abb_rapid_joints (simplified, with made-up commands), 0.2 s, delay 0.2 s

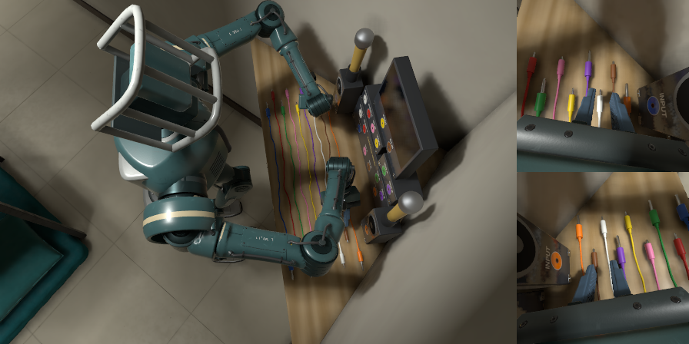R joints 83 19 -111 85 70 -102 -24, 473 -191 858, 4 -62 -79, -100 -7 1, 24. L joints 83 35 -110 99 61 -100 -29, 457 273 861, 9 61 -79, 99 -14 0, 24. Torso joints 409. Base. Camera 247 -410 1981, -1 35 -94, 99 -10 -5
T_ROB_R: MoveAbsJ [83.5,18.8,-111.1,85.4,69.8,-101.6,-23.8], v10, fine, tool0;
T_ROB_R: g_MoveTo 23.6;
T_ROB_L: MoveAbsJ [83.1,34.9,-110.4,98.5,61.2,-100.0,-29.5], v10, fine, tool0;
T_ROB_L: g_MoveTo 24.4;
Set_torso [409.0];
Set_base [0.0,0.0,0.0];

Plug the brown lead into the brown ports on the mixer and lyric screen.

T_ROB_R: MoveAbsJ [83.5,18.9,-111.1,85.5,69.8,-101.6,-23.8], v10, fine, tool0;
T_ROB_L: MoveAbsJ [82.9,34.0,-111.6,97.0,59.8,-101.0,-29.5], v40, fine, tool0;
